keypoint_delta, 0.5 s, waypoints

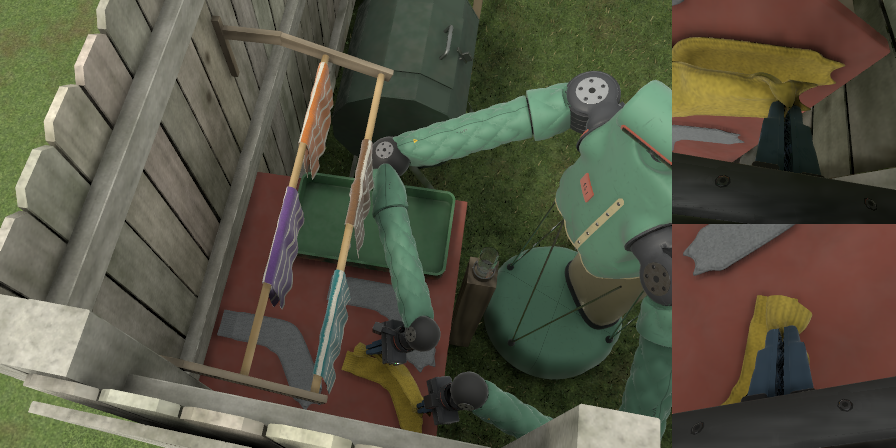R -42 1724 394, -64 77 0, -1 0 100, 3. L 89 1723 236, -49 87 -6, 13 0 -99, 3. Base. Camera 1820, -7 91 41, 100 8 0

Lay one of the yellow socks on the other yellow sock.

R483526486499500505500500496 L482526498499499505501499496 B500500500
